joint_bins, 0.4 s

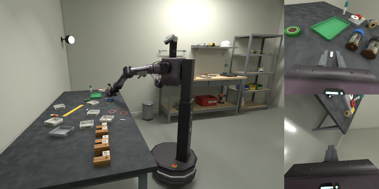R joints 39 -10 39 97 -47 -91 100, 652 -330 1048, 68 10 -73, 73 -3 68, 0. L joints 85 33 -124 67 -1 -16 -62, 772 194 898, 83 -19 -52, -17 -98 8, 24. Torso joints 745. Base. Camera -453 1518 1359, 48 -84 -25, -87 -49 0

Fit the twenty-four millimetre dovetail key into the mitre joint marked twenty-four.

128 128 128 128 128 128 128 0 123 118 123 116 136 129 116 56 128 128 128 128
